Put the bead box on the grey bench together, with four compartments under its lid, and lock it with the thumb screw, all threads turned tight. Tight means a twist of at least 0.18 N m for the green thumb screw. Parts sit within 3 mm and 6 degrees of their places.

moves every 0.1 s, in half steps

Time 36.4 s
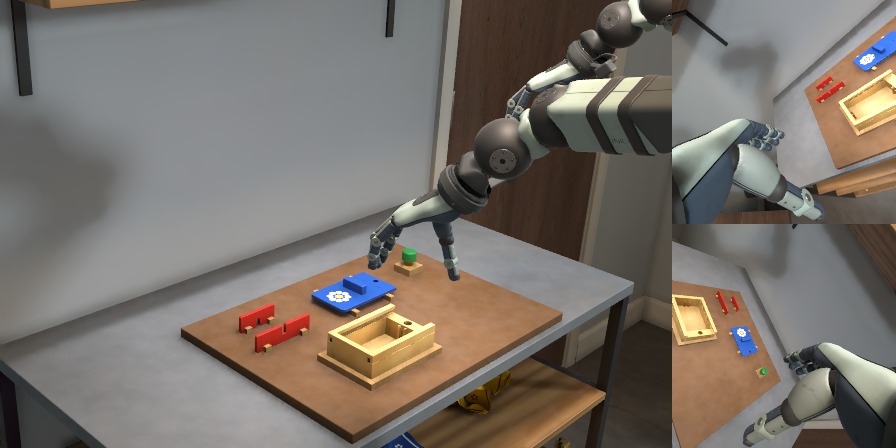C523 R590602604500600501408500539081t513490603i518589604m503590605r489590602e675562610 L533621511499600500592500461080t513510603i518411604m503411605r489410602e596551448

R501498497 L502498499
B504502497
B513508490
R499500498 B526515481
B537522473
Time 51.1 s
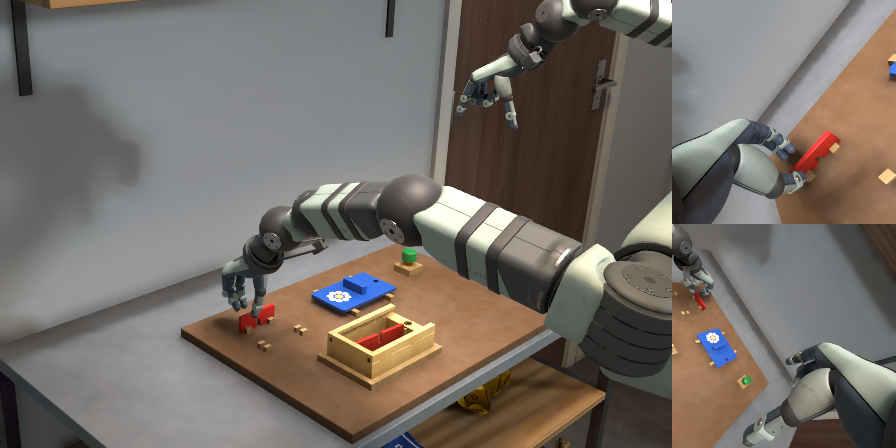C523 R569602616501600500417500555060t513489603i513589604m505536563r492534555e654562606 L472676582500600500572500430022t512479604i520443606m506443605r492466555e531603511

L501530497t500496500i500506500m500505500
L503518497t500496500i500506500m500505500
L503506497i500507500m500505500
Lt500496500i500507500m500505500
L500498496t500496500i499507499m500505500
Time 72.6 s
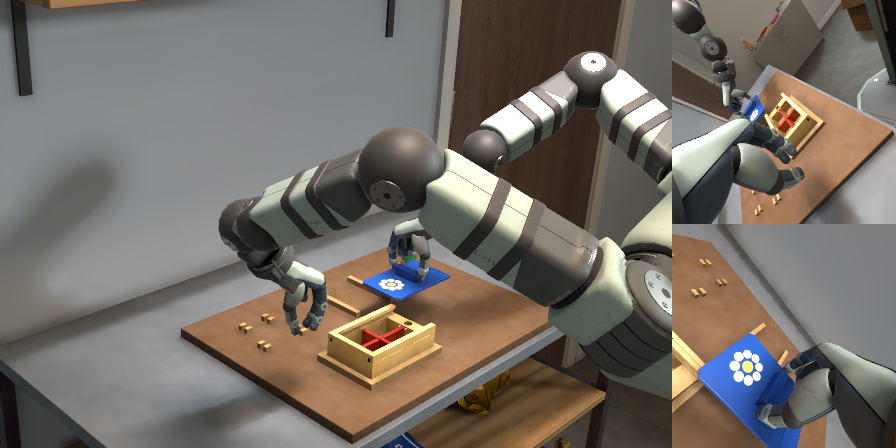C523 R540667602499600500428499569028t513510604i513565605m505537554r492535548e609581608 L497657535500600501429500429014t513474604i520447605m506448605r492466555e523577475

R581510454
R565518463
R538526478
R515528489
R503518497
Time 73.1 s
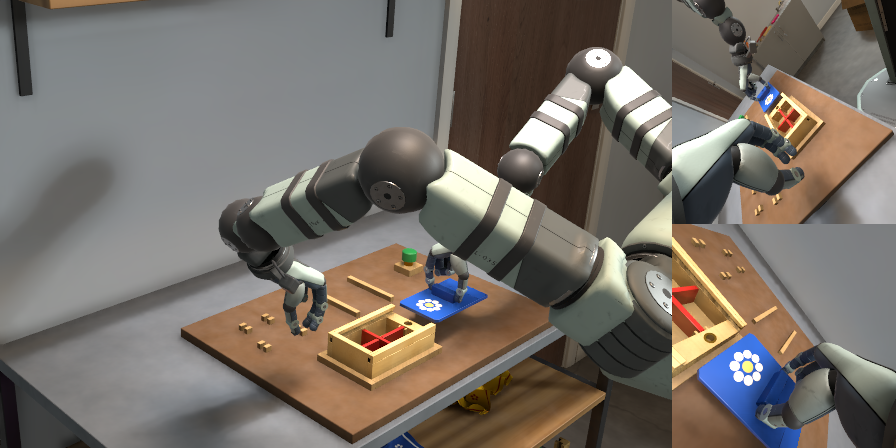C523 R556671593499600500428499569029t513510604i513565605m505538552r492535547e610580608 L497657534500600501429500429014t513474604i520447605m506448605r492466555e523577475

hold
hold
hold
R501498497
R498498494
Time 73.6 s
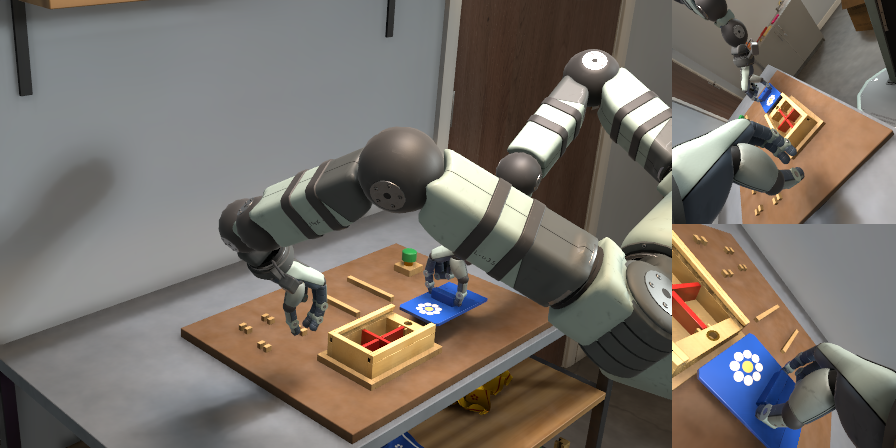C523 R556673593500600500428500569029t513510604i513565605m505538552r492535547e609580608 L497657534500600501429500429014t513474604i520447605m506448605r492466555e523577475

R494498492500498500500
R494498490
R495498489
R496500491
R494502492
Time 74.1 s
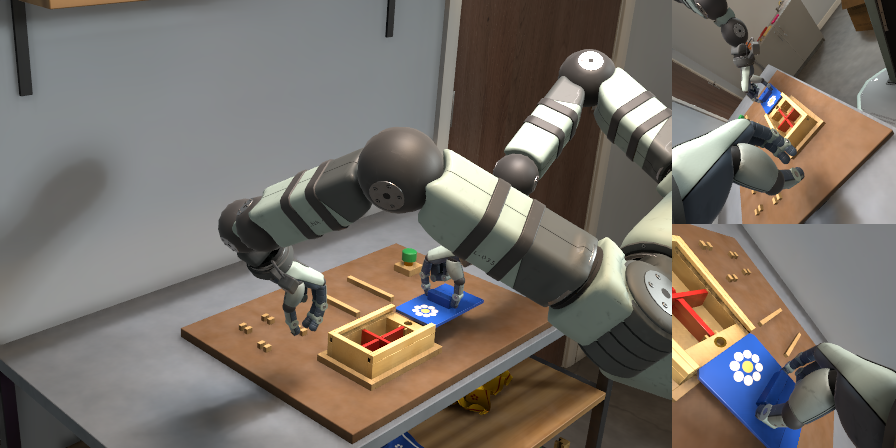C523 R554673591500600500427500569029t513510604i513565605m505538552r492535547e607580606 L496657534500600501429500429014t513474604i520447605m506448605r492466555e523577475

R494500492
R494500490
R494498490
R494498492
R497498493
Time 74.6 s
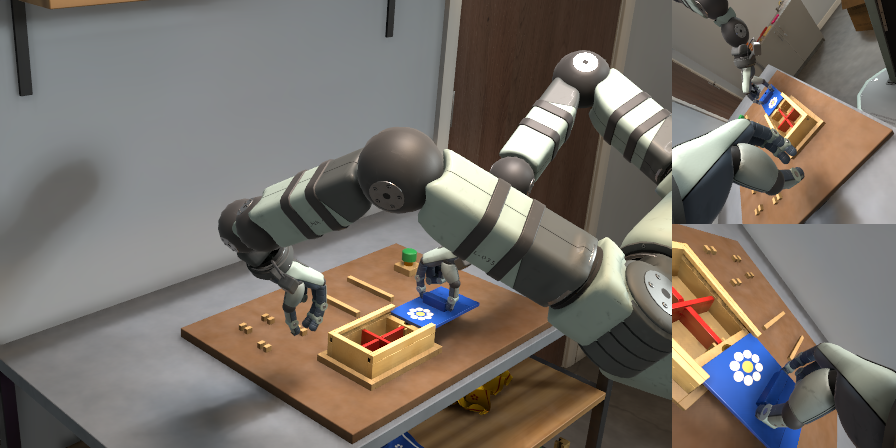C523 R551673588500600500427500569029t513510604i513565605m505538552r492535547e604580604 L496657534500600501429500429014t513474604i520447605m506448605r492466555e523577475

Rt500518497r500501499
hold
hold
R492498490e490510497
R479498476498500501500
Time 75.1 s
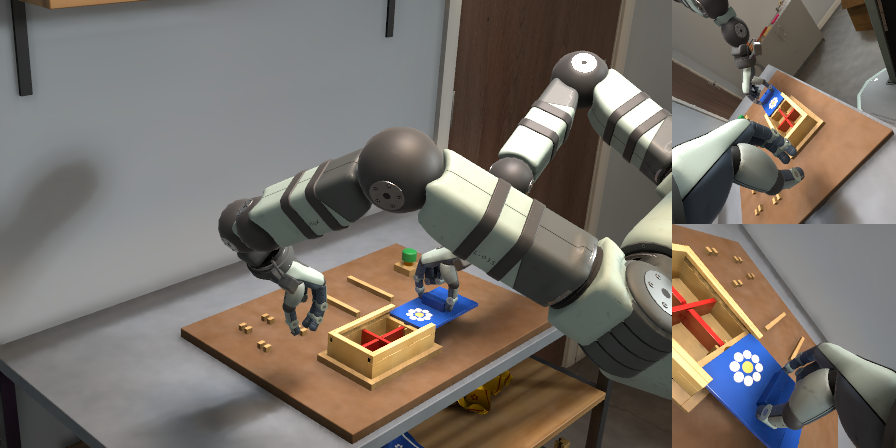C523 R550673587500600500427500569029t512510604i512565605m505538552r492536546e603581603 L497657535500600501429500429014t513474604i520447605m506448605r492466555e523577475

R468498464
R459498454
R456498451
R456498451
R457498453
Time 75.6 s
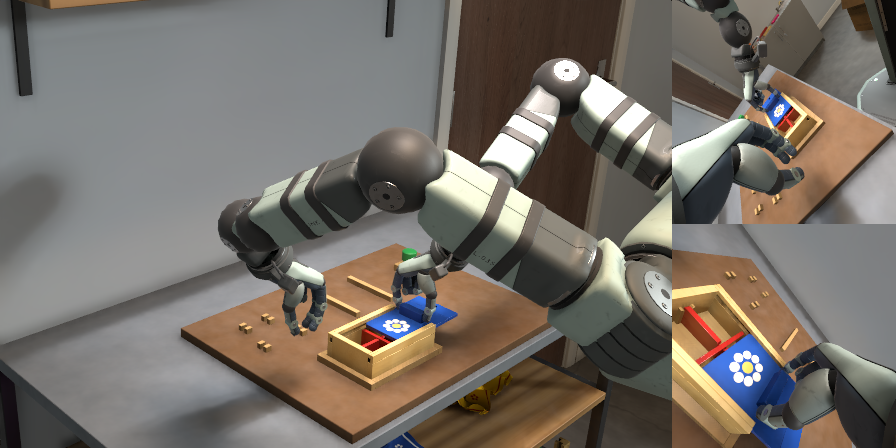C523 R540673577500600500427500569029t512510604i512565605m505538552r492536546e593582593 L496657534500600501429500429014t513474604i520447605m506448605r492466555e523577475

R459498452
R462498455
R467498462
R479498474
R488498486
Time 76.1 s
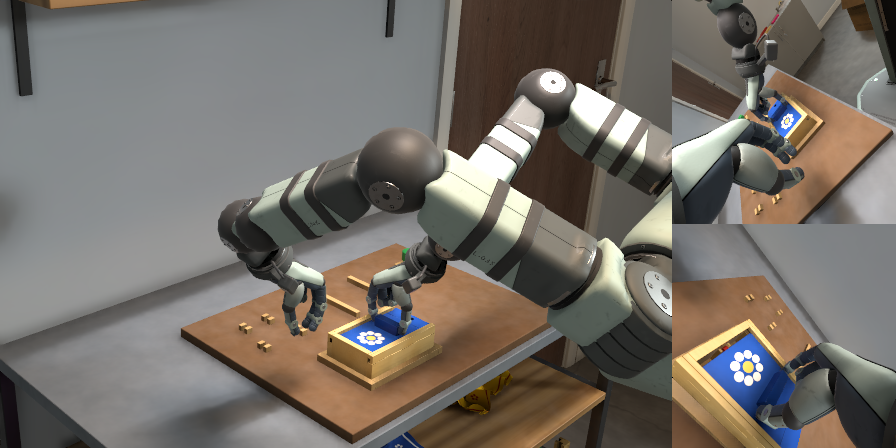C523 R530673566500600500427500569029t512510604i512565605m505538552r492536546e585583583 L496657534500600501429500429014t513474604i520447605m506448605r492466555e523577475

R497498493
Re498510505
hold
hold
Rt501513499i502486498
R502496499t500505500i501495500
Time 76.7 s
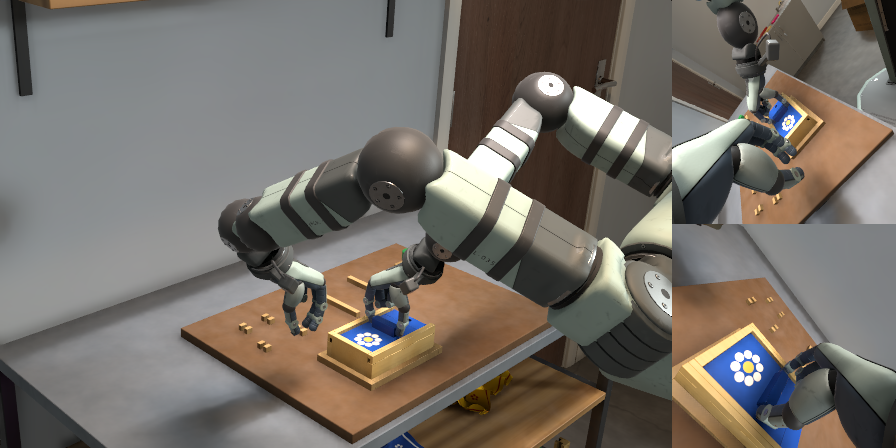C523 R529673565499600500427500569029t512510604i512565605m505538552r492536546e585585582 L496657534500600501429500429014t513474604i520447605m506448605r492466555e523577475

Rt500499500i500501500
R503494501
R503484501t500499500
R504474500i500501500
R504460500t500497500i500503500e513468495
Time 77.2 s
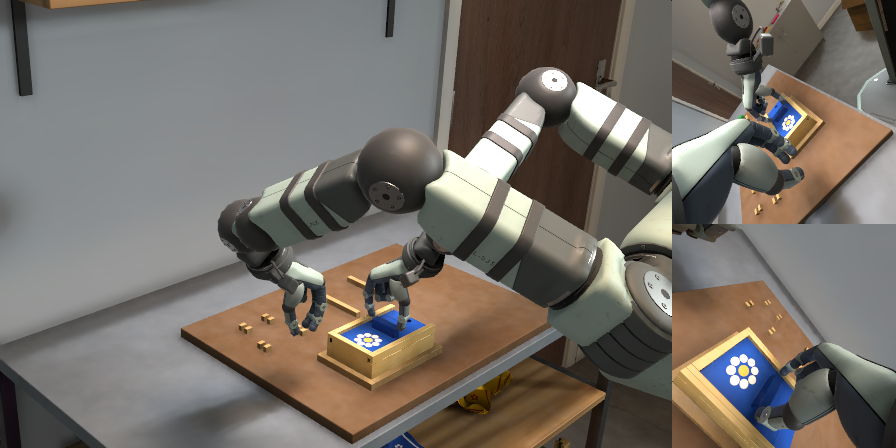C523 R529670565499600500427500569032t512508604i512567605m505538552r492536546e586583583 L496657534500600501429500429014t513474604i520447605m506448605r492466555e523577475

R504454500t500494500i500507500m500499503r500499502e516458487
R503460501t501492500i500510500m500499506r500498505e515466489
R502472499t501492500i500510500m500498506r500498506
Rt501495500m500500505r500499505
R503494501m500500504r500499504
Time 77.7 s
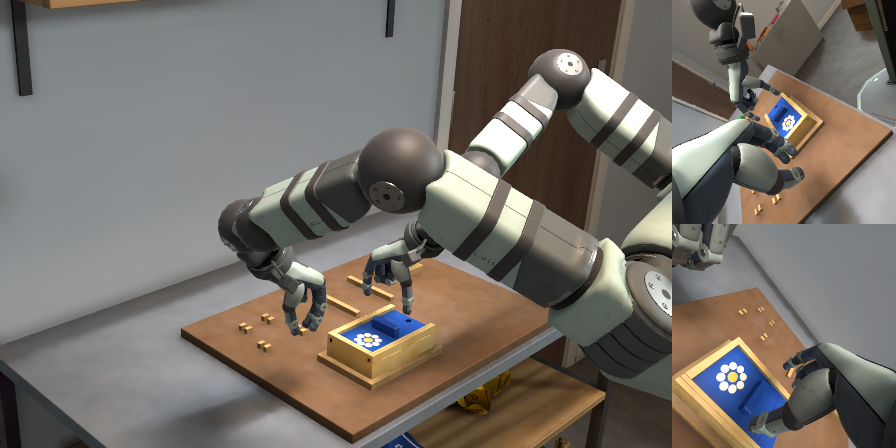C523 R529662565500600500427500569048t513498604i512580605m505536560r492534553e589575580 L496657534500600501429500429014t513474604i520447605m506448605r492466555e523577475

Rr500500503
Rm500500502
hold
Ri502502500m500500504
Rt500497500i504505500m499504519
Rt500494499i506507499m499524536
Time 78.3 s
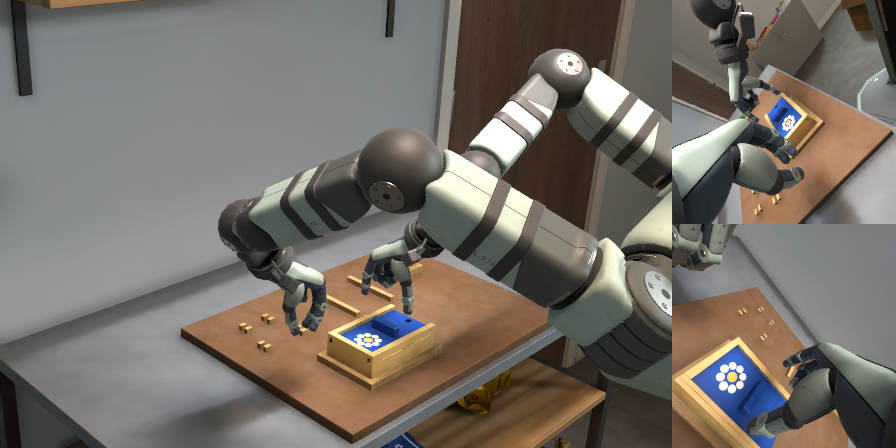C523 R529662565500600500427500569052t513496604i515584605m505537575r492534555e589575581 L496657534500600501429500429014t513474604i520447605m506448605r492466555e523577475

Rt500493499i506506499m500544536
Rt500495499i504504499m501546522
Rm501529506
Rm501514500
hold
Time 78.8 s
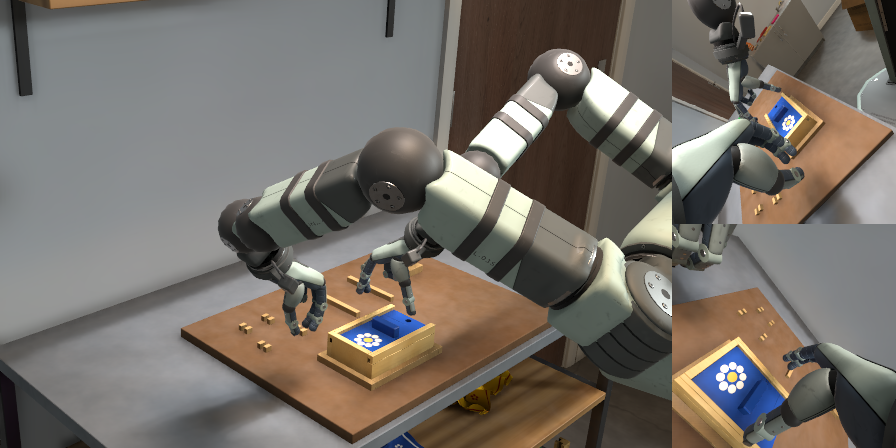C523 R529662565500600500427500569081t513490603i520589604m505588605r492534555e589575581 L496657534500600501429500429014t513474604i520447605m506448605r492466555e523577475

R503500503t500501500i500495501m500498500
R508500518500494500500t500505501i500491501m500493500
R510500539500488500500t500508501i500489501m500490500
R516500569498478501500t500510501i500490500m500489500
R521502593500470500500t500510500i500495500m500495500
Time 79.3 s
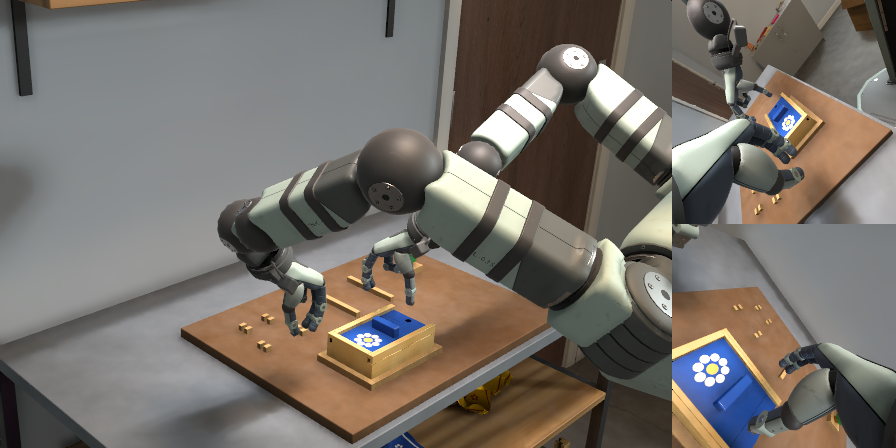C523 R531662575500600499420500560064t513499605i520575605m505576605r492534555e594575589 L496657534500600501429500429014t513474604i520447605m506448605r492466555e523577475

R524502605500464500500t500505500i500496500m500495500
R524502607501464502500t500504500i500497500m500496500
R524502607501464502500t500503500i500498500m500498500
R524504605502462499500t500509500i500496500m500497500r500500499e586534573
R522502606502462499500t500502500i500499500m500499500r500499500e579538561
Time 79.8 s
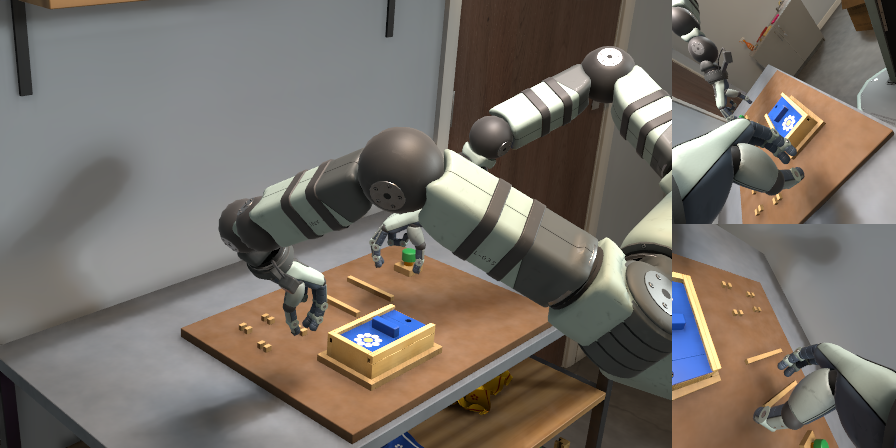C523 R536663603500600500405500531050t513508605i520571605m505572605r492534555e616580612 L497657534500600501429500429014t513474604i520447605m506448605r492466555e523577475

R522502606502464499500
R524502607500464500500i500501500r500500501
R524504605500462500500i500501500
R523502603503462501500
R522504601503464501500
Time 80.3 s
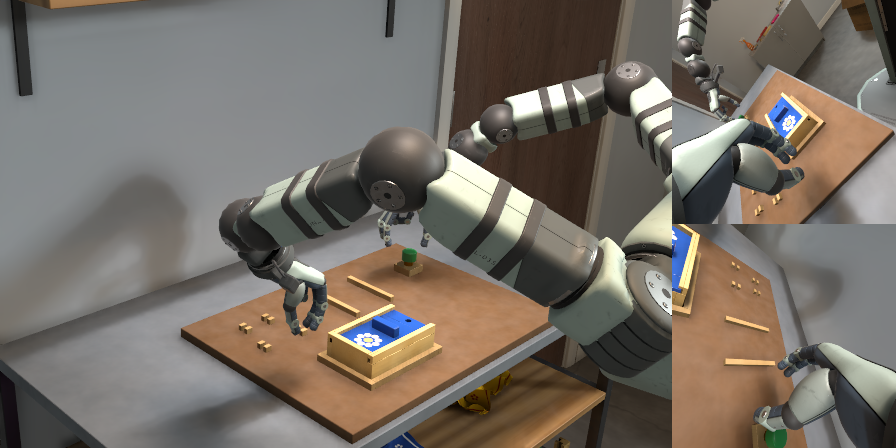C523 R541664631500600500400500498052t513507605i520572605m505572605r492534556e630587620 L497657535499600501429500429014t513474604i520447605m506448605r492466555e523577475

R521512593502468499500
R517518577502472499500
R511524547500482500500
R507526521500490500500
R504516505
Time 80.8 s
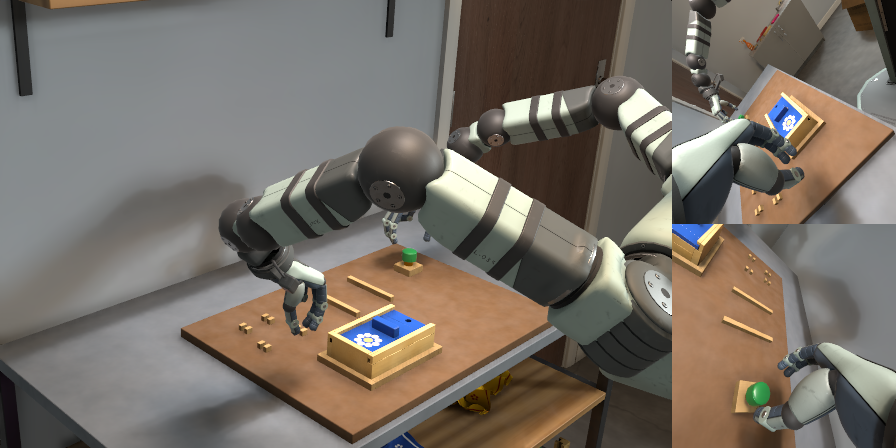C523 R544670645500600500402500481052t513507605i520572605m505572605r492534556e627593621 L496657535500600500429500429014t513474604i520447605m506448605r492466555e523577475

hold
hold
hold
hold
R498498496
hold
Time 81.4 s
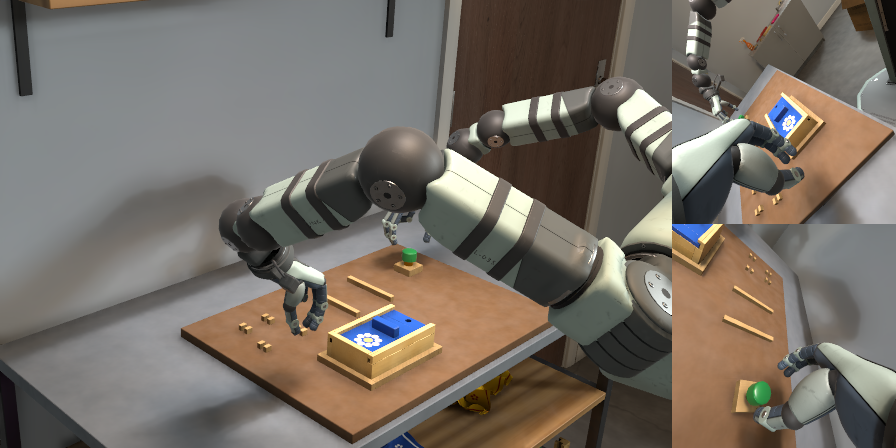C523 R544670645500600500402500480052t513507605i520572605m505572605r492534556e626594621 L497657535500600500429500429014t513474604i520447605m506448605r492466555e523577475

hold
hold
hold
Re491494495
Re485486491
Re480484489
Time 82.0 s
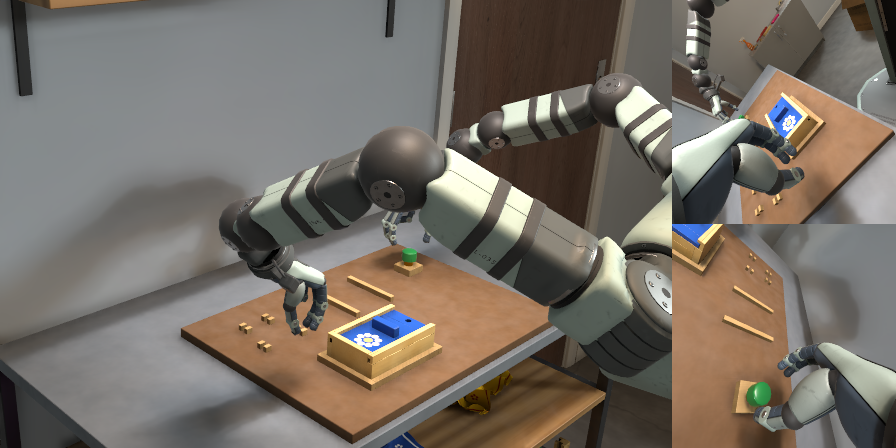C523 R544670645500600500402500481052t513507605i520572605m505572605r492534556e625592620 L497657535499600501429500429014t513474604i520447605m506448605r492466555e523577475

R501498497e478484488
R500500496t500501500i500498500m500498500e478488488
R501508497t500505500i500495500m500495500e482502494
R504518498m500495500
R504528500t500505500i500495500m500495500 L502498499
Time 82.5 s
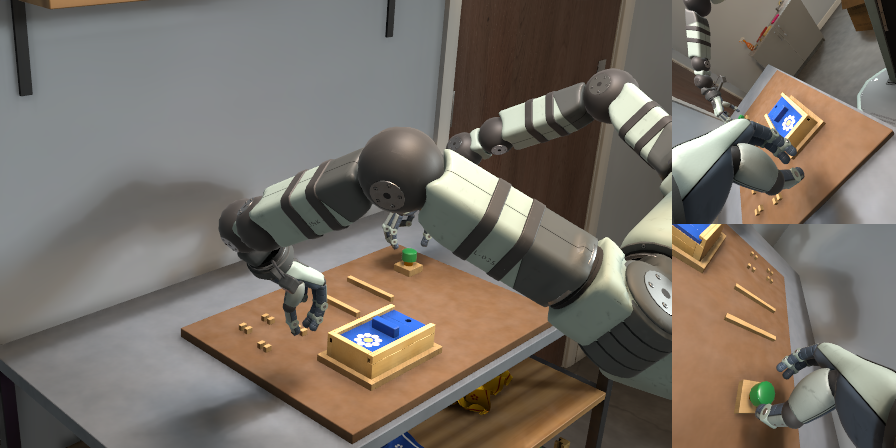C523 R544673645500600500402500481044t513511605i520567605m505567605r492534556e622590619 L497657535500600501429500429014t513474604i520447605m506448605r492466555e523577475

R504532500t500504500i500495500m500495500
R502528499t500504500i500495500m500495500
R501520497t500504500i500495500m500495500
Rt500504500i500495500m500495500
R503502497t500504500i500495500m500495500
